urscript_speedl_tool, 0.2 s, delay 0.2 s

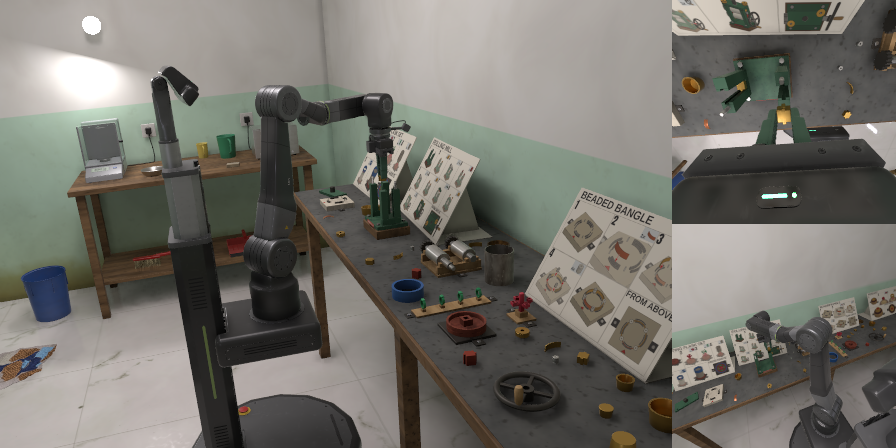R 116 470 1893, 0 100 0, 26 0 -97, 19. Base. Camera 688, -2 32 95, 100 8 0

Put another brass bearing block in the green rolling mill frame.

speedl(in_tool([0.031, 0.003, 0.040, 0.00, 0.00, 0.00]), a=5)
rq_move(255)
set_base([0.000, 0.000, 0.00])
